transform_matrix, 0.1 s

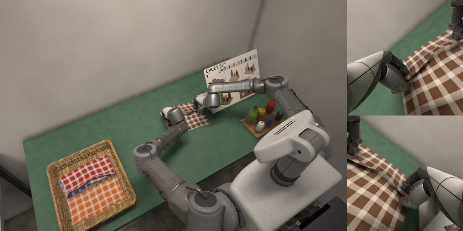R 740 -209 18, 8 -1 -100, 99 -9 8, 22, tips 16 33 134, 25 70 135, 7 71 135, -12 71 131. L 758 -9 17, 8 -1 -100, -99 9 -8, 22, tips 16 -33 134, 25 -71 136, 7 -71 135, -11 -72 131. Base. Camera -33 403 1165, 55 -30 -78, -50 -87 -1
right matrix: 0.087 0.993 0.078 0.740 0.996 -0.087 -0.007 -0.209 -0.001 0.078 -0.997 0.018; gripper: 0.022; thumb: 0.016 0.033 0.134; index: 0.025 0.070 0.135; middle: 0.007 0.071 0.135; ring: -0.012 0.071 0.131
left matrix: -0.086 -0.993 0.078 0.758 -0.996 0.086 -0.006 -0.009 -0.001 -0.078 -0.997 0.017; gripper: 0.022; thumb: 0.016 -0.033 0.134; index: 0.025 -0.071 0.136; middle: 0.007 -0.071 0.135; ring: -0.011 -0.072 0.131
base: 0.000 0.000 0.000

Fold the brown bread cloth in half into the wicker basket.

right matrix: 0.087 0.995 0.039 0.740 0.996 -0.086 -0.006 -0.209 -0.002 0.040 -0.999 0.016; gripper: 0.020; middle: 0.007 0.070 0.135; ring: -0.012 0.069 0.131
left matrix: -0.086 -0.995 0.043 0.759 -0.996 0.086 -0.002 -0.009 -0.002 -0.043 -0.999 0.016; gripper: 0.018; thumb: 0.016 -0.037 0.133; index: 0.024 -0.067 0.135; middle: 0.007 -0.069 0.135; ring: -0.011 -0.066 0.131
